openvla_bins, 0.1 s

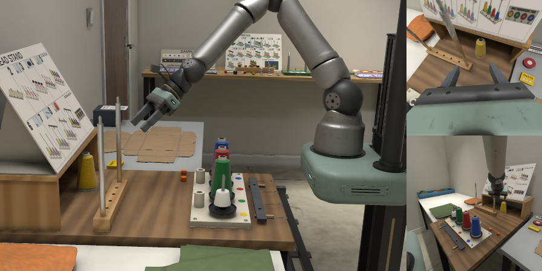R -184 -33 1470, -68 72 -17, -46 -24 85, 71. Camera 1353, 2 -96 -27

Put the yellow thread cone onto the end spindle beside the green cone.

112 137 130 127 127 128 164
